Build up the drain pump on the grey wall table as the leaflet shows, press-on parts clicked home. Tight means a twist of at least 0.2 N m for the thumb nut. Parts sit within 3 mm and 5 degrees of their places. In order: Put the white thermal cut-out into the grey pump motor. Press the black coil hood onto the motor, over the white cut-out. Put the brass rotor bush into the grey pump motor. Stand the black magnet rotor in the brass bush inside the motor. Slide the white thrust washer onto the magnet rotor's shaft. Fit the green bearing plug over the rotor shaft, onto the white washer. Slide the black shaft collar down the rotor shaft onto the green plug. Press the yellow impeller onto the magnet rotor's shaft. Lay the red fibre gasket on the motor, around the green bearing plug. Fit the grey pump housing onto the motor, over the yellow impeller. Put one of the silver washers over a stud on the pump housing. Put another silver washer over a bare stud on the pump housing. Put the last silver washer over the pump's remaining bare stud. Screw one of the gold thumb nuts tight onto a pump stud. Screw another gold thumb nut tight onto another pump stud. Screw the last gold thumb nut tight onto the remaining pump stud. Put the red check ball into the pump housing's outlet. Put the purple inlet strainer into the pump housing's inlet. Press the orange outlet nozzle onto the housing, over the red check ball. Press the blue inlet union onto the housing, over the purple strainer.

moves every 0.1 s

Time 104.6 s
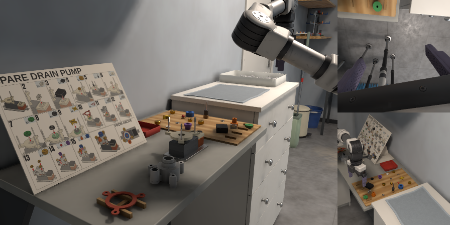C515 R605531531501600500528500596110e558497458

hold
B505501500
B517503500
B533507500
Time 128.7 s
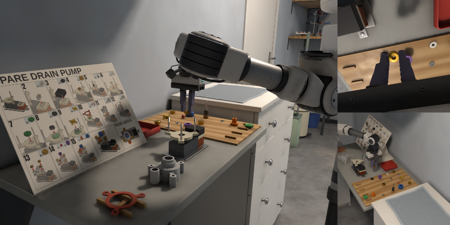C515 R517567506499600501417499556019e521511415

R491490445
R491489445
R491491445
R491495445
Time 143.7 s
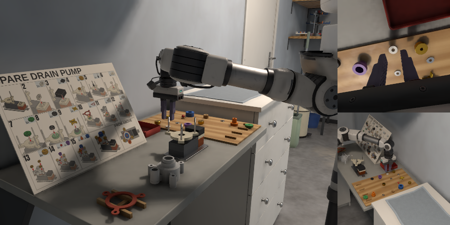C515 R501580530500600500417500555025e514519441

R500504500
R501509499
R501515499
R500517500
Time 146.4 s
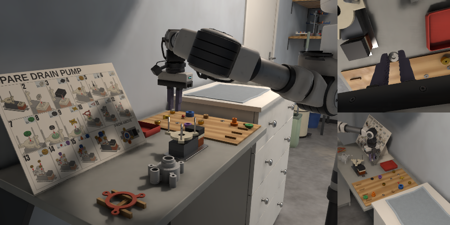C515 R506562495499600501417499556018e524509409

R507485448
R508487448
R508491449
R507502454
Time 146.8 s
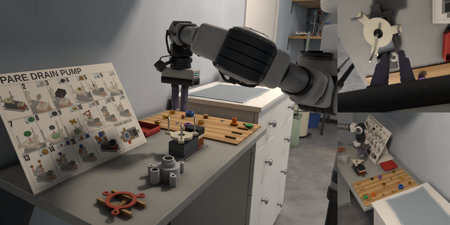C515 R510557474499600501417499556018e536509390

R505513462
R503519478
R501517492
R500511499
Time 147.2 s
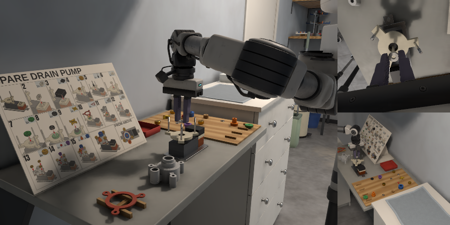C515 R511564466500600500417500556018e542514381

hold
hold
hold
R501502500
R501504499
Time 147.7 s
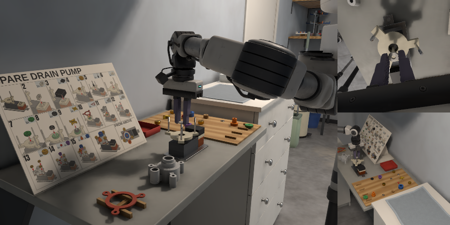C515 R511565466500600500417500556018e542514381

R501505499499500500500
R500505500
R500505501
R500505500
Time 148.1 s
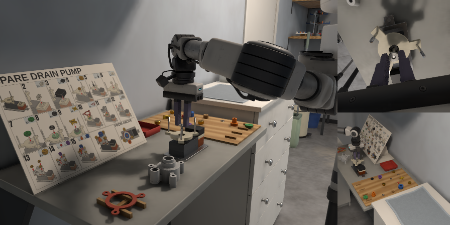C515 R511567466500600499417500556018e542515381

hold
hold
hold
R500503500
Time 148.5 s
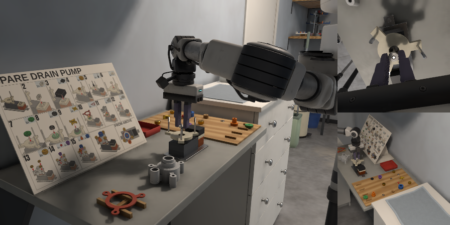C515 R511568466500600499417500556018e542515381

R500507500
R500509500
R500509500
R500508500
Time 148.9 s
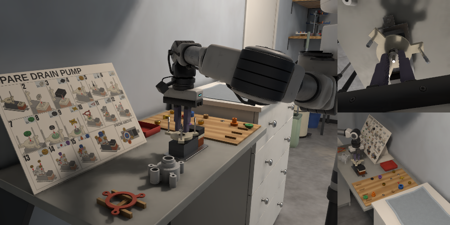C515 R511571466500600499417500556018e541517381

R500507500
R500506500
R500504500
hold
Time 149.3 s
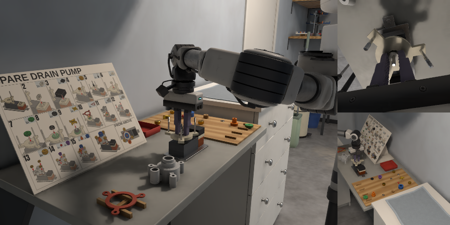C515 R511574466500600499417500556018e541518381

hold
hold
R500500500500500500510
R500500500500500500509
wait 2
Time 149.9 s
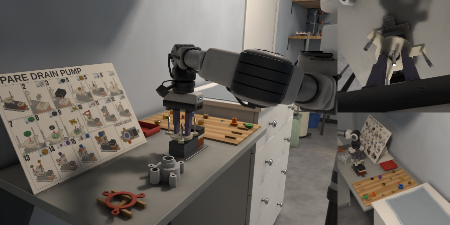C515 R511574466500600499417500556027e541518381

R500496500
R500489500
R500477500500500500517
R500465500
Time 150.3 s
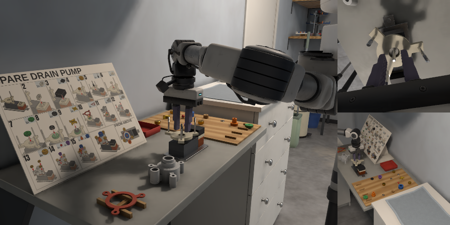C515 R511569466500600499417500556027e542516381

R506459505
R516462514
R528473525
R536489532
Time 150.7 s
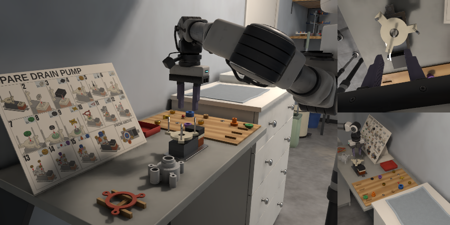C515 R517554471499600500417500556043e541507385

R540501535
R541507536
R542508536e474503533
R542509537501500499500e472506537
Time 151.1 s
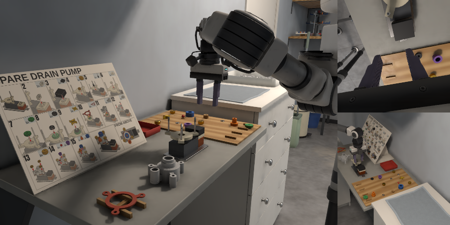C515 R532555485499600499417500556044e534503397

R541510537e472507543
R541509536e475504548
R541509536e478501552
R540509536e479506557
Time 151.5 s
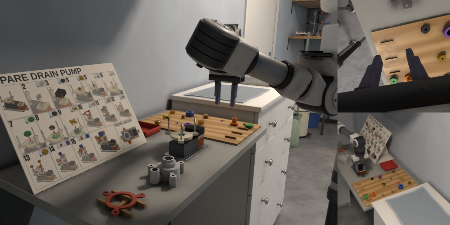C515 R552559502500600499417500556044e523504417

R541510536e484504560
R541511536e490500561
R539514535e492508563
R538519534e495513562
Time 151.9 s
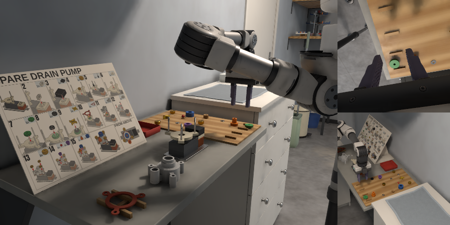C515 R569564517499600499417500556044e518506443

R533526530
R526532523
R516532514
R507526506
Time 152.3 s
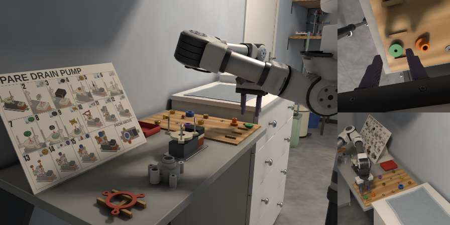C515 R579575527500600499417500556044e518510462

R501516501
hold
R500501500
hold
hold
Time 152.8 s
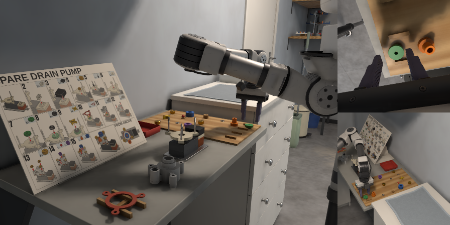C515 R580580528500600500417500556044e518512463

R499507502
R499513504
R499515504
R499513502
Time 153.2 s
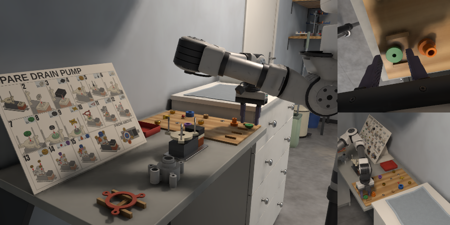C515 R580585529500600499417500556044e518514465

hold
hold
R500500500
R500500500500500500478
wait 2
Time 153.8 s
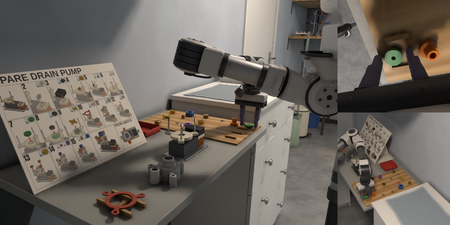C515 R580586529500600500417500556044e517515465

hold
hold
hold
R500496500
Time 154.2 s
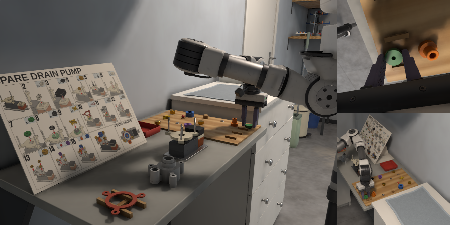C515 R580586529500600500417500556031e517515465

R500489500
R497478497
R491467492
R481463483
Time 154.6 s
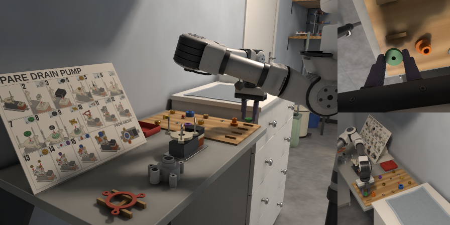C515 R578578528500600500417500556031e518511461

R472467474
R465474468
R461480465e498507440
R459485464
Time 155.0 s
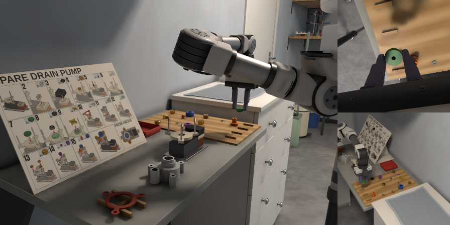C515 R565566515500600500417500556031e517510438

R459488463
R459490462
R458490463
R458490463
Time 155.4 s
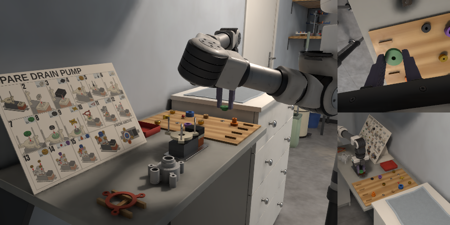C515 R548561499500600500417500556031e520515414

R458490463e523498450
R458489463e526493454
R458489463e528490459
R458491463e528491464
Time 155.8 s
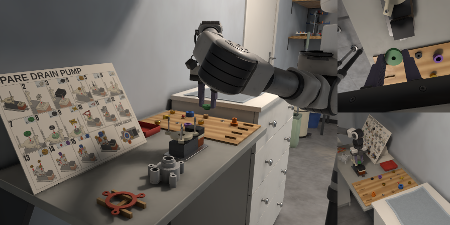C515 R530556484501600500417500556031e531515395

R458493462
R461500465e522497475
R466511469e519498480
R476518478e513501486
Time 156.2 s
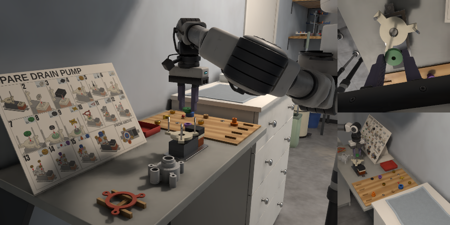C515 R514557469501600500417501556031e540513384

R488520490500500501500e505508492
R496515497
R500508500
hold
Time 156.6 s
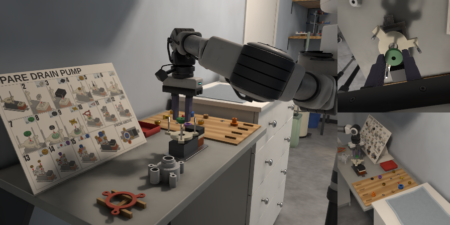C515 R511563466500600500417500556031e541516381

hold
hold
R500502500
R501504500500500499500
R501505500
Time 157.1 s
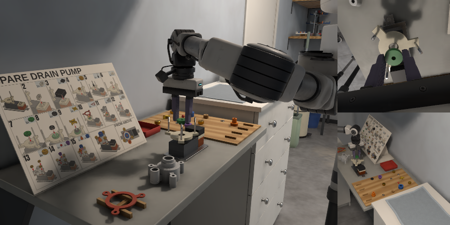C515 R511564466500600500417500556031e541516381

R500505500
R500504500
R500504500
R500507500
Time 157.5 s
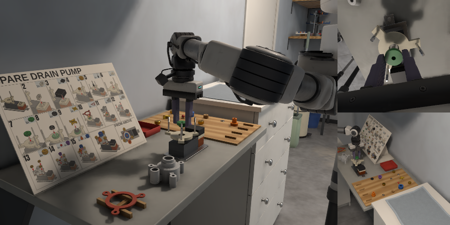C515 R511566466501600500417501556031e541517381

R500510500
R500511500
R500511500
R500512500
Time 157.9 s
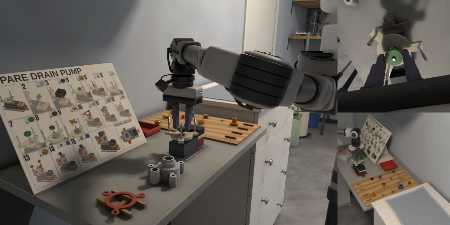C515 R511569466501600500417501556031e541519381

R500511500
R500508500
R500505500
hold
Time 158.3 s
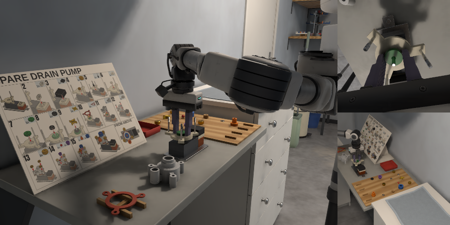C515 R511573466501600500417500556031e541521381

hold
R500501500500500500510
R500501500500500500509
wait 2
R500501500
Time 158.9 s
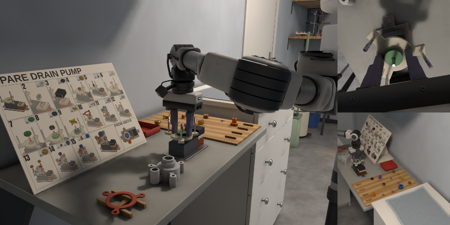C515 R511574466501600500417501556040e541521381

hold
R500496500
R500488500
R501476501500500500496
R501463503
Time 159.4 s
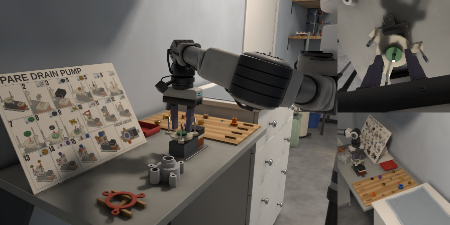C515 R511569466501600500417500556040e541518381

R505460513
R511467528
R516483542
R519500549
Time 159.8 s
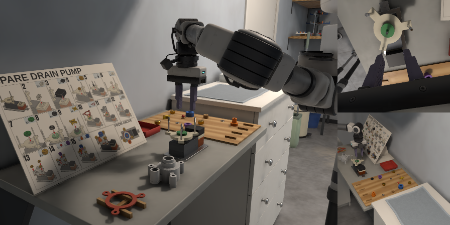C515 R515555476501600500417501556036e536510390

R520512550
R520519549
R519523549
R519526548
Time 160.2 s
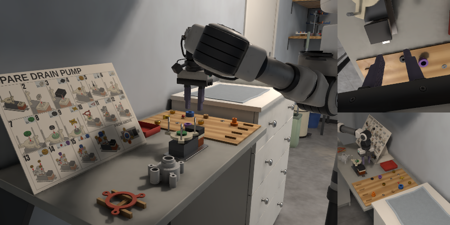C515 R523562497500600499417501556036e526507407

R516530542
R513535533
R509534522
R504527510
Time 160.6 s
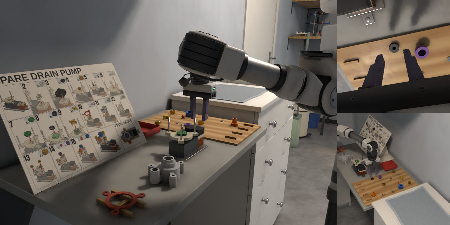C515 R529576512500600499417501556036e519511423

R501517503
hold
hold
hold
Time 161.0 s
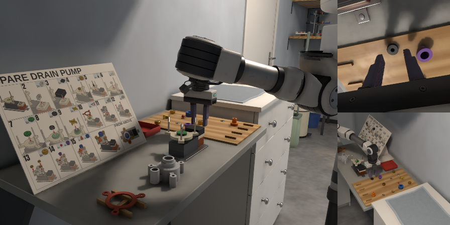C515 R529580513500600500417501556036e518513423

R500504499
R500509499
R500514499
R501516499
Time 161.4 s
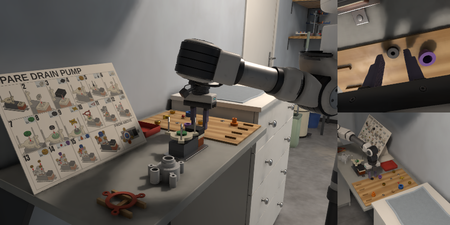C515 R529585512500600500417500556036e518515423

R501513499
R500509499
R500505500
hold
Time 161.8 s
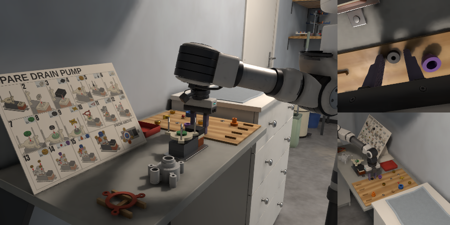C515 R529588512500600500417500556036e517517423

hold
R500499500500500500478
hold
hold
hold
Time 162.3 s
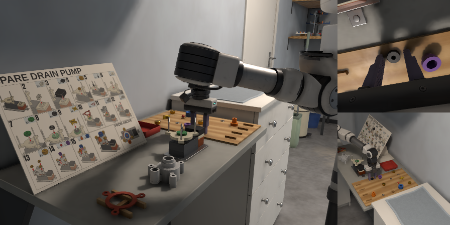C515 R530588512500600500417500556030e517516423

hold
hold
R500499500
R500493499
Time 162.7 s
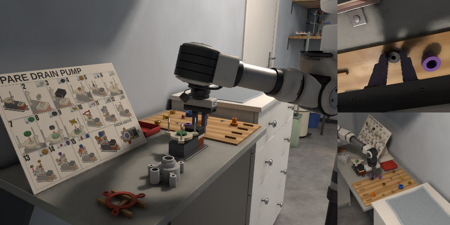C515 R529588512500600500417500556023e517516423

R499485498
R497474493
R494466486
R490463476
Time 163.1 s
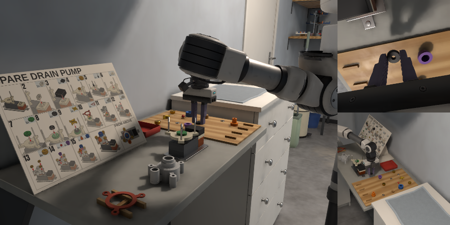C515 R528576508500600500417500556023e520512419

R487464468
R485467462
R483471458
R482475456499500501500
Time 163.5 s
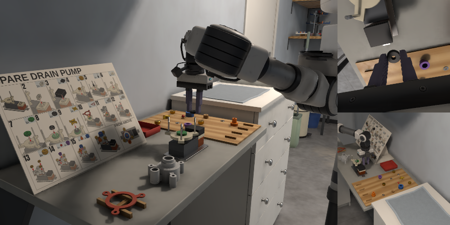C515 R521562492500600500417500556023e528508403

R481478455
R481483454
R481490454
R483503460
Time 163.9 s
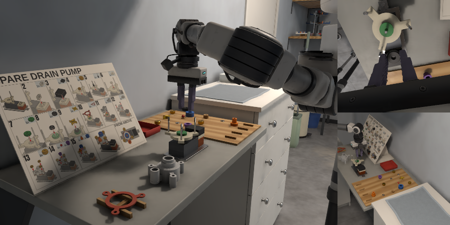C515 R514556472500600500417500556023e538509388

R487516469
R493521483
R497519493
R500511499
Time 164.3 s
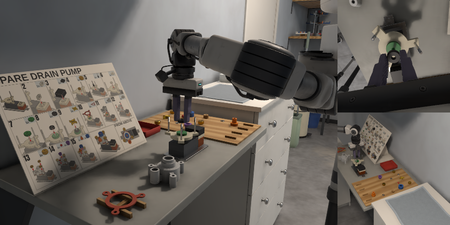C515 R511564466500600500417500556023e542514381

hold
hold
hold
R500502501
R500504501500500499500
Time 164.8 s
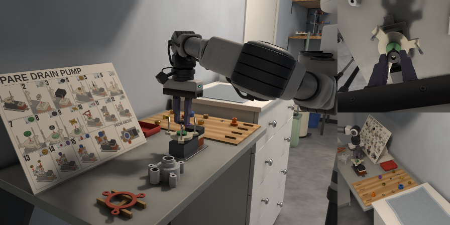C515 R511565466500600500417500556023e542515381

R500505501
R500505500
R501505500
R500504500
